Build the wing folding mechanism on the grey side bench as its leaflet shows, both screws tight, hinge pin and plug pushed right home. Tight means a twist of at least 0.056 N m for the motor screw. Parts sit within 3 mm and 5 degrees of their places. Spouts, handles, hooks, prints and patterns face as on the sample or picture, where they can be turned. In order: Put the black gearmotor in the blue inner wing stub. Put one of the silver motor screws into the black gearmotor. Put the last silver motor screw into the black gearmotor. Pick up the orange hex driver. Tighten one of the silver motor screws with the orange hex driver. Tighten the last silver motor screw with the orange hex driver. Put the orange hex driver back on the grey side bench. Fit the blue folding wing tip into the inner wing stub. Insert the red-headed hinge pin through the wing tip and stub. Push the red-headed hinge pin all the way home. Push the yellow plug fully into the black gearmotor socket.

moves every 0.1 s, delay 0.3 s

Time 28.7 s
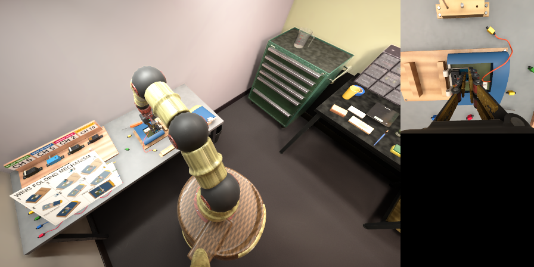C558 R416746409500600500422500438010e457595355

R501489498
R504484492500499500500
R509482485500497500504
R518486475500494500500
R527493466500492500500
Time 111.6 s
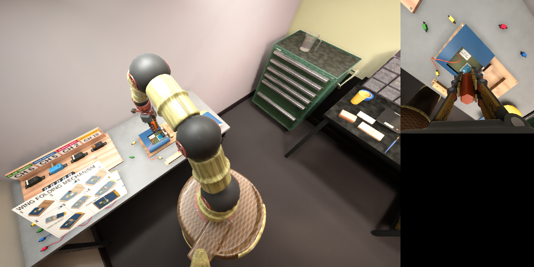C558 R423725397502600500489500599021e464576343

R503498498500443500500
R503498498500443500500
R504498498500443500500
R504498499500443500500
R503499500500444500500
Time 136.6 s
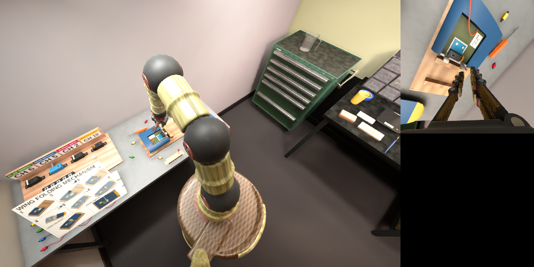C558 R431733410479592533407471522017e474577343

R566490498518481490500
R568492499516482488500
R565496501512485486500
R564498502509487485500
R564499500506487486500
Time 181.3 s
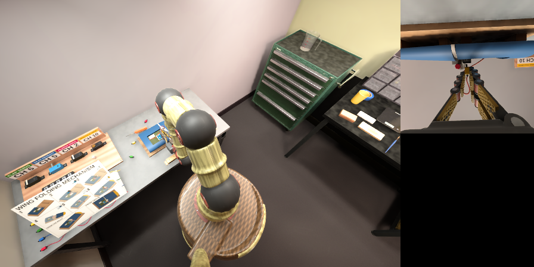C558 R435737396439520576422499438010e469620357

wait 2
R501498499500500501500
R501499499
R501501499
R500502499
R501503499
R501505498
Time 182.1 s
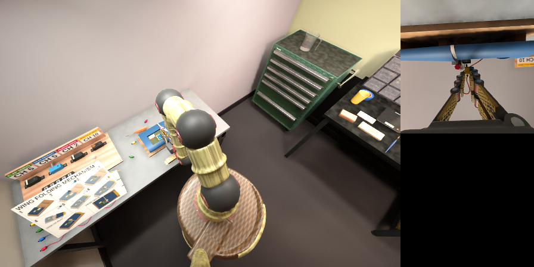C558 R435737396438520576422498437010e469621357

R501507498499500499500
R501509499
R500509499
R500511499
R500509499
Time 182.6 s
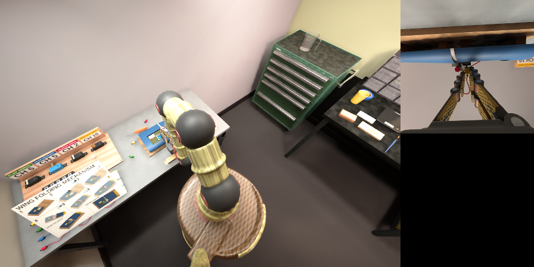C558 R434738397438518577422499437010e468623359

R500512499
R500514499
R500515500
R500499501500500500500
hold
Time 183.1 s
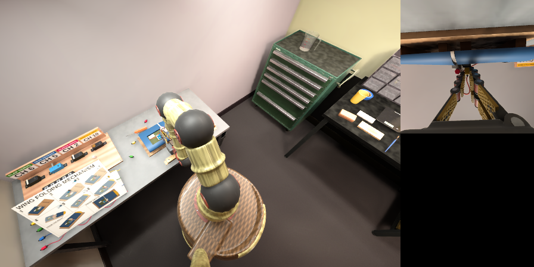C558 R433739398438517577422498437010e467626360

hold
hold
hold
hold
R500499500501500501500
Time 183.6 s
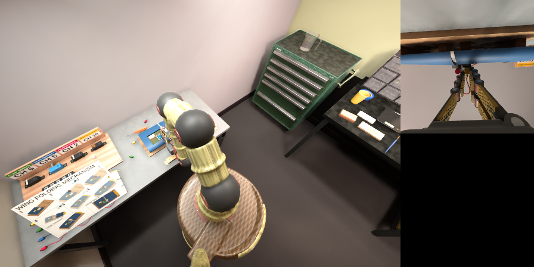C558 R435739396438517577422498437010e469625358

R500499500502499502510
R500499500502499502508
hold
hold
hold
hold
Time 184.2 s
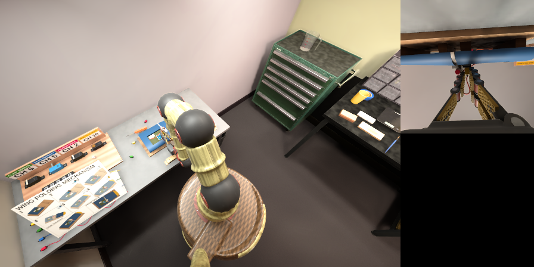C558 R435739396437514576423497437010e469627358

hold
R502498497
R505496493500500499500
R508493488497502498500
R509488485494503496532
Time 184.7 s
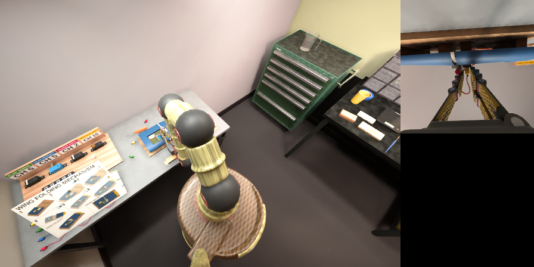C558 R435739396437514576423497437018e470627358

R508484482489505492500
R507481481484508489500
R505480482481510487500
R504481484480510486500
R503485488484509489500
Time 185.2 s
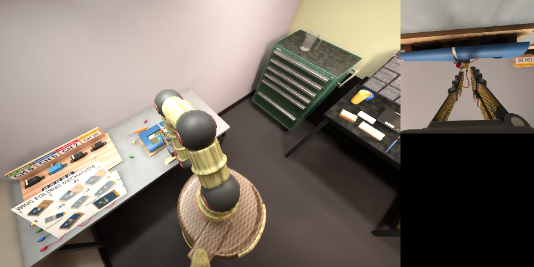C558 R439734389444530577419497442019e465608351

R502489492490506493500
R501494496495503496500
R501497499498501499500
R501499500
hold
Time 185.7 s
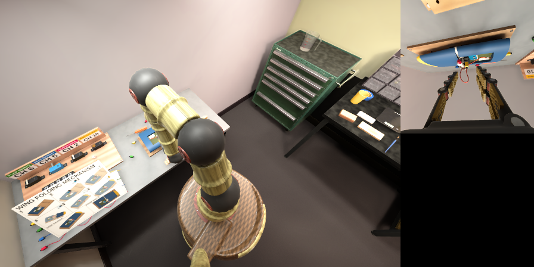C558 R441727383463559572411500454050e462582338

hold
hold
hold
hold
hold
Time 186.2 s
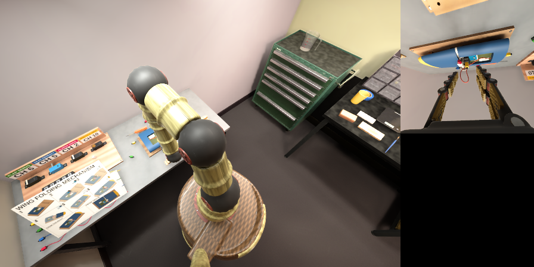C558 R441727382463560571411499455050e462581337

hold
hold
hold
hold
hold
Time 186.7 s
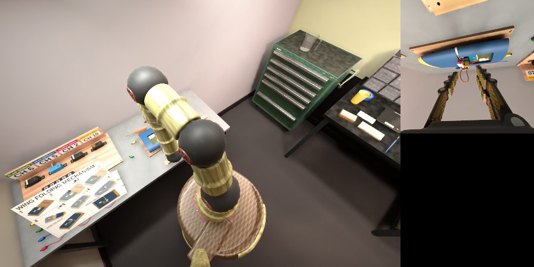C558 R441727383463560571411499455050e462582338

done
